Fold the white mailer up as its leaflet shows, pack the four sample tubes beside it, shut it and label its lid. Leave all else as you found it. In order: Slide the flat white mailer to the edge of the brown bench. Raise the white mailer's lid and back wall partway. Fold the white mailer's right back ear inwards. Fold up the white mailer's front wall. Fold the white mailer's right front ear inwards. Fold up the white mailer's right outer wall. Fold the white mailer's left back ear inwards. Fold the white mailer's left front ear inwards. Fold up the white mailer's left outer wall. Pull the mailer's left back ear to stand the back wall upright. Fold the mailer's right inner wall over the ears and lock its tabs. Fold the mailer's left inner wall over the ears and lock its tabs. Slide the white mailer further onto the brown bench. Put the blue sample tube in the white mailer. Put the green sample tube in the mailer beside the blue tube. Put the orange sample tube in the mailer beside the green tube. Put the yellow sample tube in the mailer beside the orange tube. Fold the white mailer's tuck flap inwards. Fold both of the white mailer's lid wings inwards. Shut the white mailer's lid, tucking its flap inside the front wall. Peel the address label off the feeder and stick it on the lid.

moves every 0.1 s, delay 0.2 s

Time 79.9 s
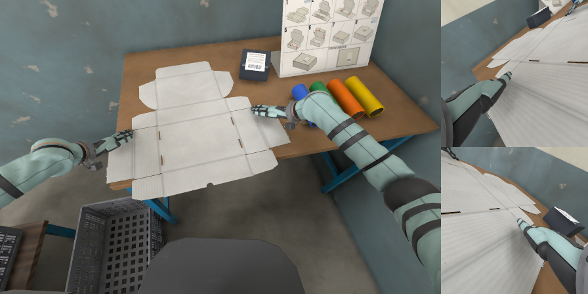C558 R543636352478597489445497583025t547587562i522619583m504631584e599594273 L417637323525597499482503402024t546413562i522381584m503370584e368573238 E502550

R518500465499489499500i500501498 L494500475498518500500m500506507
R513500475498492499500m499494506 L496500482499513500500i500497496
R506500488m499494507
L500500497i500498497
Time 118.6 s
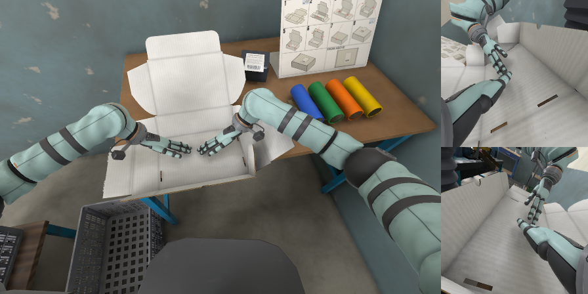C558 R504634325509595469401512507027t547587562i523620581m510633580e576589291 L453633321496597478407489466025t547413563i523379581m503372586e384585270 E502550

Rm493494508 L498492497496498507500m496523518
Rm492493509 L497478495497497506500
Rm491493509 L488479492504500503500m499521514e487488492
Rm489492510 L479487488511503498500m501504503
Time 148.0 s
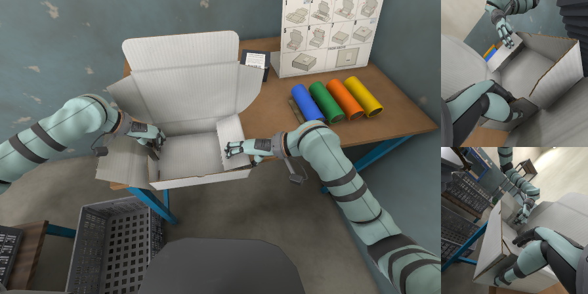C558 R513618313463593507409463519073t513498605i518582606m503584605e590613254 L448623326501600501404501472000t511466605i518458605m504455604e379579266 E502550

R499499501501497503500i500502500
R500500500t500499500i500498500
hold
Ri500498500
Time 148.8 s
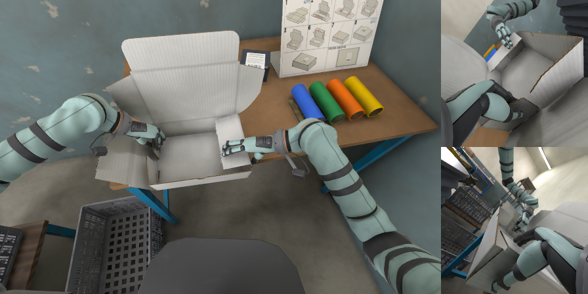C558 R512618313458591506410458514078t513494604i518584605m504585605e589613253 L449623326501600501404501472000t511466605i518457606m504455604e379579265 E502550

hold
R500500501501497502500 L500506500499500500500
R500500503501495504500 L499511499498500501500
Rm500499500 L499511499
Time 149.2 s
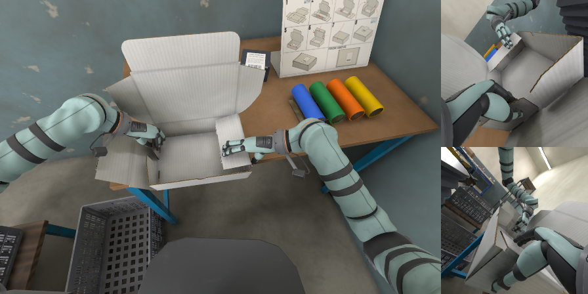C558 R512618314457590506411457512078t513494604i518584605m503585605e588613253 L449623326501600501404501472000t511466605i518457606m504455604e379579266 E502550

hold
R499500501
R499500501
R500500501500499499500t500503500i500496500
R500502504500496494500t500509500i500491500
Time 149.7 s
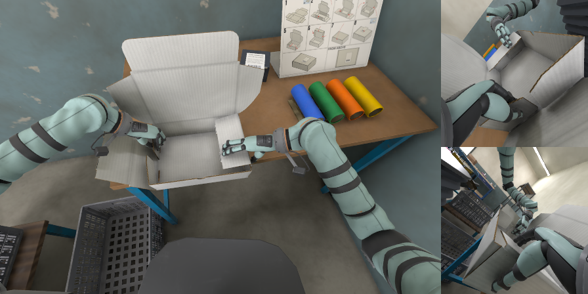C558 R512618315455589505412454510078t513494604i518584605m504585605e588613255 L448623327500600501404500472000t511466605i518458605m504455604e379579267 E502550

R501504507500493489500t500504501i500498501m500498501
R502506508499492487500t500505501i499496501m500497500
R502506508499492487500t500502501
R503507507500494486500
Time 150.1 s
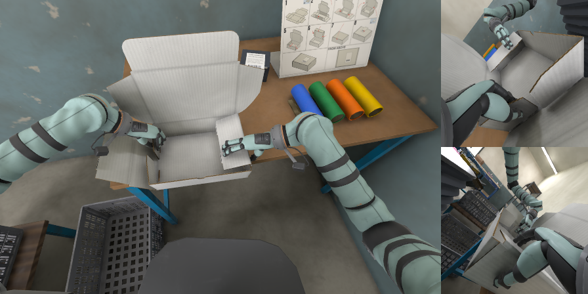C558 R513620317466594501406466502072t513500605i519583605m504584605e589609263 L448623327500600501404500472000t511466605i518458605m504455604e379579267 E502550

R504510506500495484500
R505513506501496483500m499496501
R506516507501497482500
R506520507501498481500e495492515
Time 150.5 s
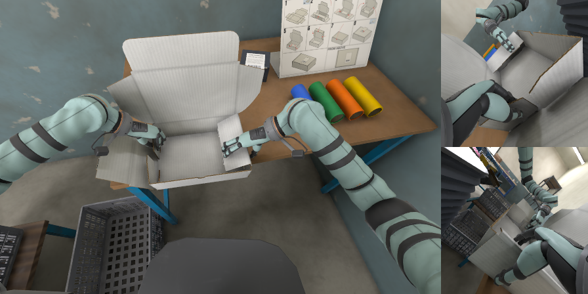C558 R514621319482598500402482493073t513502606i519587604m505588603e590602273 L448623327500600501404500472000t510466605i518458605m504455604e379580267 E502550

R507524507501499480500e493494513
R507524506500500484500
R501501503499500501500 L501501503499500500500
R501501503500500501500t500499500i498484506m498486505
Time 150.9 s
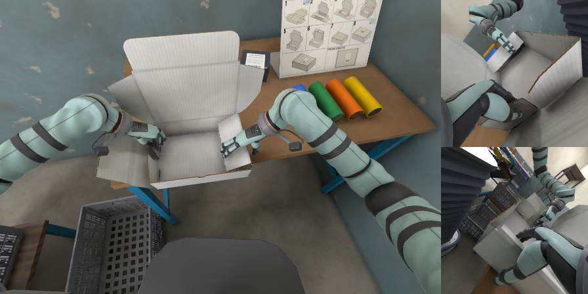C558 R516622321498600501401498488081t513502606i520596601m505596600e590598279 L449623328500600501404501472000t510466605i518458605m504455604e380580268 E502550

R501504503t500496499i499491503m499491502 L501502503
Rt500493499i499496502m499496502
Rt500493499i499497501m499497501
R502504500i499496501m499496501
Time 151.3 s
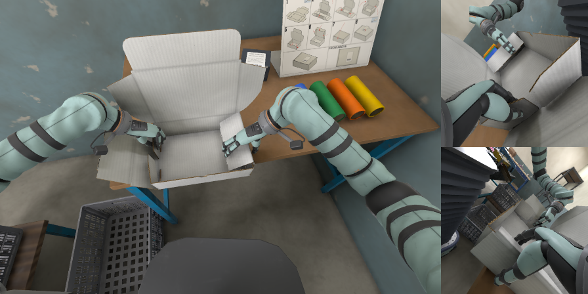C558 R515620320494600501401494487076t513499605i518588604m504588604e590598276 L449622327500600501404501472000t511466605i518457606m504455604e379579266 E502550

R503503497500505500500i499495501m499495501 L500503500t505470484
R504500492499510504500i499494502m499494502 L500504500
R505498489499513506500i499493502m500493502 L500505500
R505497488499513507500m500492502 L499506500
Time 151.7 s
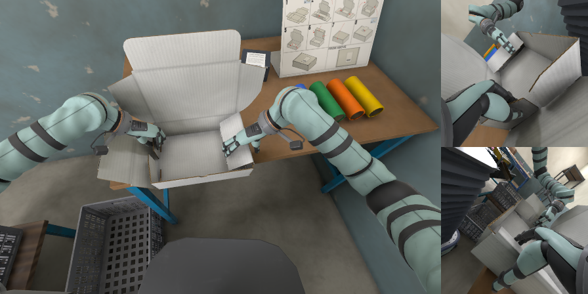C558 R516620319492600501401493492081t512494605i518588604m503589604e592600273 L449623327501600501404501472000t511466605i518457606m504455604e379579266 E502550

R505496486500513507500i500494501m501493501 L499506500
R505497483500514506500m501494500e506515469
R504497481500515505500i501498500
R504497479501516503500
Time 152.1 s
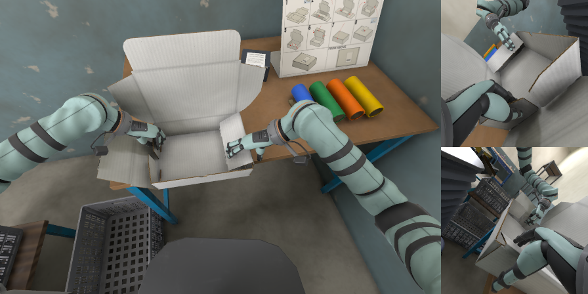C558 R517619314482598503402482512076t512494605i517582606m503584606e595606262 L449623327500600501404501472000t511466605i518458605m504455604e379579266 E502550

R502498483501516501500i501502500
R498499491500516500500i500503500
R496500495500517500500i500503500m500498500
R496500496500517499500e486513485
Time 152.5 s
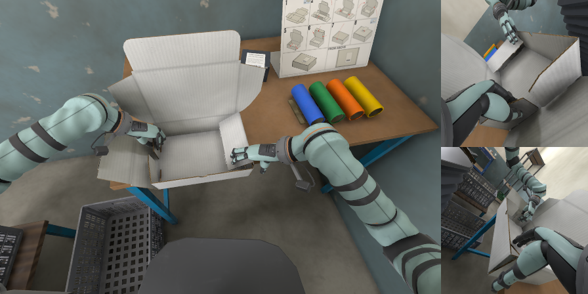C558 R518618307480598509409478535075t513494605i518582606m504583606e596611251 L448623327500600501404501472000t511466605i518458605m504455604e379579267 E502550

R496499497500517499500m500499500
R495499498500516500500m499499500
R494500500500516500500
R493500503501517499500m499500500
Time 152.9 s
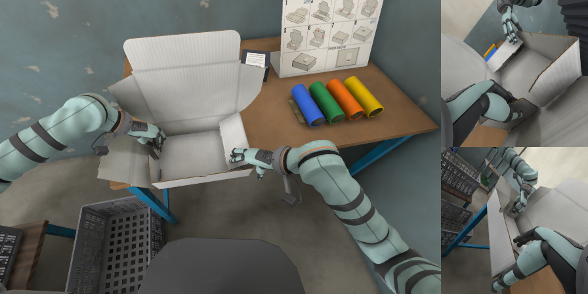C558 R516618305483598514421478557077t513494605i518584606m504583605e589616245 L449623327500600501404501472000t511466605i518458605m504455604e379579267 E502550

R493500505501516499500m499500500
R494499506500513500500
R496500507500508500500m499500500
R497501508500503499500
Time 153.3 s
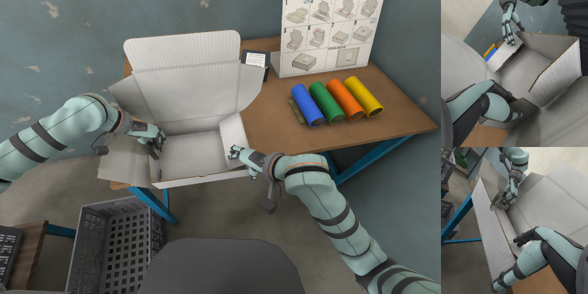C558 R513618307488598518436478574077t513494605i518584606m504583605e579620242 L449623327501600501404501472000t511466605i518457606m504455604e379579267 E502550

R498501508m499500500
R498501508499499500500
R499501506m499500500
Rm499500500
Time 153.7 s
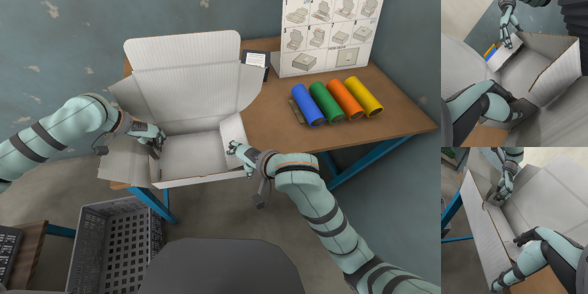C558 R512618310489598519440478577077t513494605i518584606m504584605e577620245 L449623327501600501404501472000t511466605i518458605m504455604e379579267 E502550

Lt504470484i498519490
Rt500501500
hold
R499500503499502500500t500501500m499500501
R498500506497505500500
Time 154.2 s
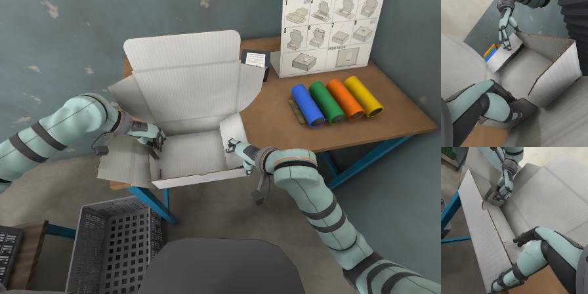C558 R512618311489598518439479577077t513494605i518584606m503584605e577620245 L449623327501600501404501472000t510465605i517457606m504455604e379579267 E502550

R500502505496507500500
R502506503497509499500
R504509502497511498500
R504510502496513498500t500504501i500502499m499500500
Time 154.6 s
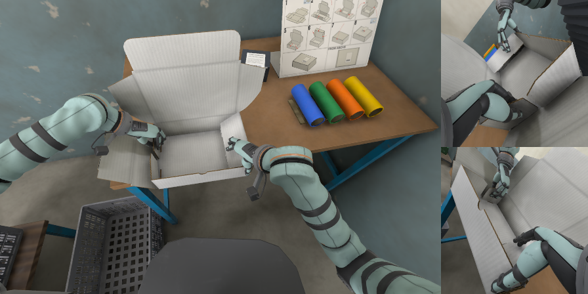C558 R512620313491598515449483584078t513494604i518584606m504585606e573621245 L449623327501600501404501472000t510465604i517457606m504455604e379579267 E502550

R503507502497510498500t500508501i500499500m500499500e494501498
Rm500498500e501500501
Rt500506501
Rt500504501i500501500m499497500 Lt506470484
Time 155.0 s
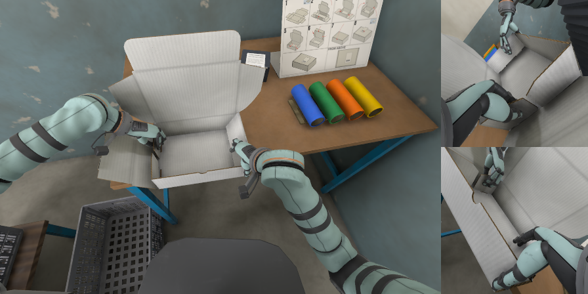C558 R513622313495599513458486590070t513500605i518580607m504586605e570622244 L449623327501600501404501472000t510465604i517457606m504455604e380579267 E502550

hold
R503500497498495499500t500506501i500501500m499496501
R507499492496488498500t500507500i500499500m499496500
R508499492496483498500t500507500i500497500m499495500
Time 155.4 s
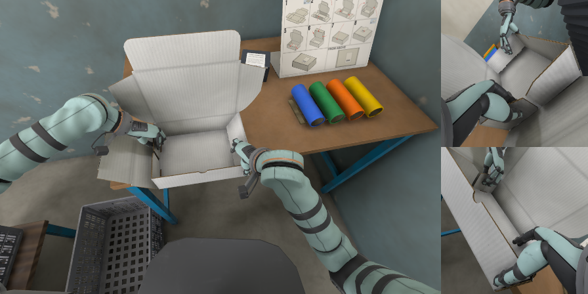C558 R514622312495599512455487589069t513502606i518581607m504586605e571622244 L449623327501600501404501472000t510465605i517457606m504455604e380579267 E502550

R508499495497481499500t500506500
R508499497498481500500t500506499i500496500m499494500
R508500498499481500500t500507499i500496500m499493500
R507500501499481499500t500503499i500497500
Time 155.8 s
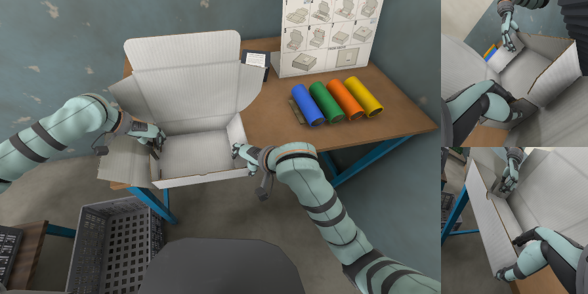C558 R517622310494600506433491574058t514510606i518577607m504584605e580619247 L449623327501600501404501472000t510465605i517457606m504455604e379579267 E502550

R506501505499482498500t499488499i500507498m500495500
R505501507498482498500t499485499i500505498
R504501506498483498500t499488500m499496501
R502501504499490499500t500495500m499496501
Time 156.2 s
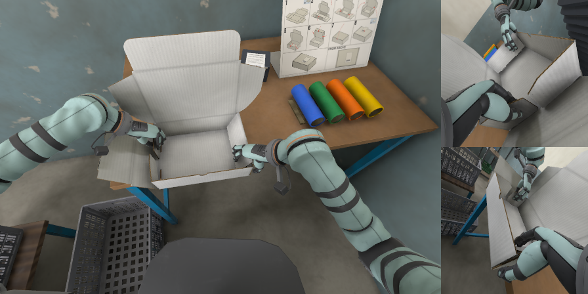C558 R519623311496600503414495550065t513502605i518579605m504581604e587614254 L449623327501600501404501472000t510465605i517457606m504455604e379579267 E502550

R501500501m499496501
Rm499496501
R500499500500500500500 L500499500500500500500
Rm499495501
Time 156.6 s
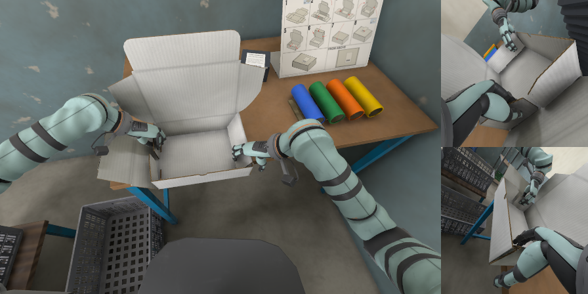C558 R519623312496600503411495545068t513500605i518579605m504580605e589612256 L449623327501600501404501472000t510465605i517457606m504455604e379579267 E502550

hold
hold
Rm498497500
hold
R502501499499498500500 L500502500
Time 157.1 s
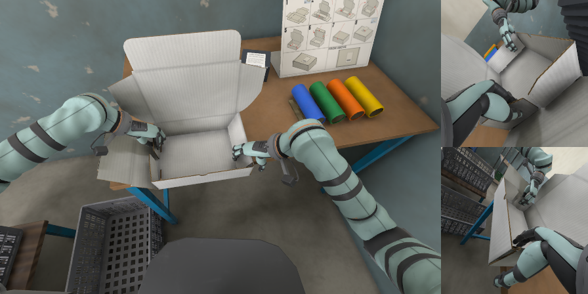C558 R519623312496600503411495545067t513500605i518579605m503579606e589612256 L449623326501600501404501472000t510465605i517457606m504454605e379579266 E502550

R503501500499496500500 L500504499
R502502503500491499500m500497499 L500505499
R501503506500485498500
R501504507499482498500 L500504500
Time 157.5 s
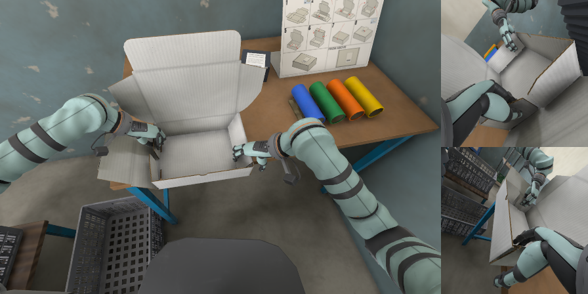C558 R520623312496600502408495538067t513500605i518579605m502579605e590611258 L449623327501600502404501471000t510465604i517457606m504455604e379579266 E502550

R501504508499481498500e498491518
R501503509499481497500m500499501e495491520
R499503511499482496500
R498505515500483494500m500499501
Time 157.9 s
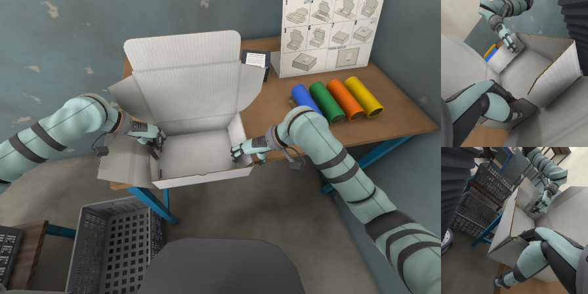C558 R520625316499600500401499511066t513500605i518579605m503578604e589607266 L449623327501600501404501471000t510465604i517457606m504455604e379579266 E502550

R497505517500484493500
R498503512500490495500
hold
Ri500499501
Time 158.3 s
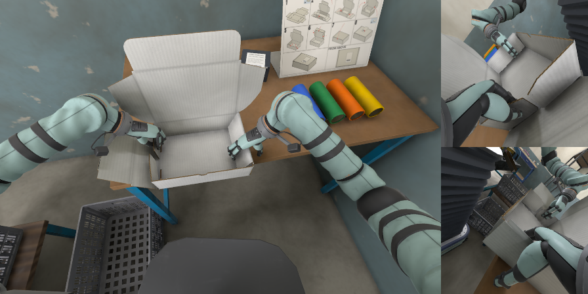C558 R519627322507600500401507488067t513500605i518580605m503580605e586601276 L449623327501600501404501471000t510465604i517457606m504455604e379579266 E502550

hold
Ri500498500m500499500
Rt500503500i500500499
Ri500501500m500499500
Rm500499500
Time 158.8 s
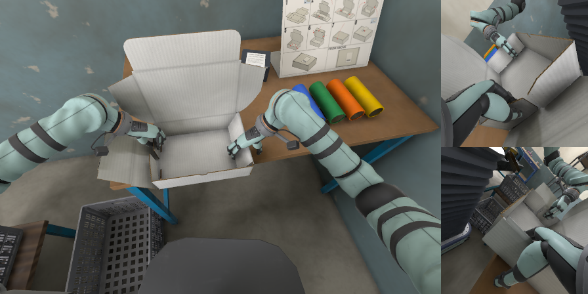C558 R519627322507600500401507488066t513502605i518581605m504581605e585601276 L449623327501600501404501471000t510465604i517457606m504455604e379579266 E502550

Rt500503500m500499500
Rm500499500
Rt500503499m500499500
Rm500499500
Rt500503500
Rt500505500m500499500
Rt500505500
hold
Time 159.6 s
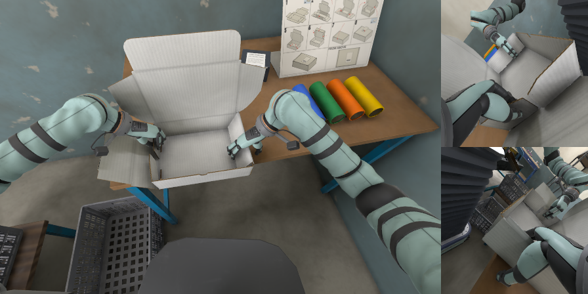C558 R519627322507600500401507489061t513508604i518581605m504581605e585601276 L449623327501600501404501471000t510465604i517457606m504455604e379579266 E502550

Rt499504500
Rt499504500
hold
Rt500503500
hold
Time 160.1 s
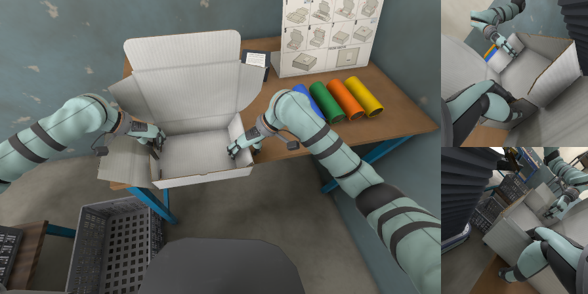C558 R519627322507600500401507489055t512514604i518581605m504581605e585601276 L449623327501600501404501471000t510465604i517457606m504455604e379579266 E502550

Rt500502500
Rt500502500
Rt500502500
Rt500502500
Rt500502500
Rt500499500i500498500
Rt501508498i500492501m500495500
Rt501518495i500485501m500491500
Rt502526492i499479501m500488500
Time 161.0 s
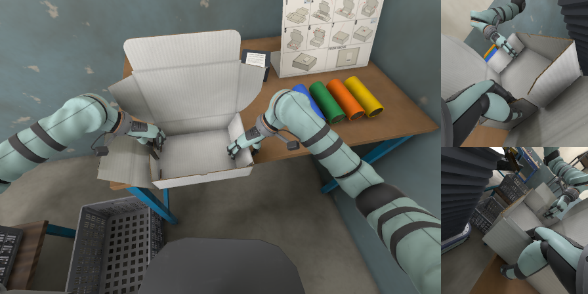C558 R519627322507600500401507489047t513520604i518579606m504580605e585601276 L449623327501600501404501471000t510465604i517457606m504455604e379579266 E502550

Rt502520493i499482500
R501499500t502514495i500481498m500489499
Rt502514495i500482497m500490499
Rt501514495i500482497
